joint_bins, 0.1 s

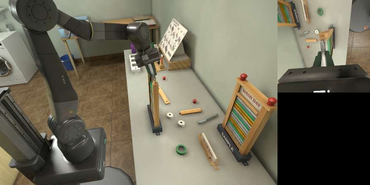R joints -38 16 91 -8 60 -48, 471 207 377, 24 4 -97, -97 2 -24, 14. Torso joints 532. Base. Camera 357 -487 814, 4 78 -62, 99 -12 -9

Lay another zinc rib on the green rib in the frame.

128 129 128 128 128 128 1 128 128 128 128
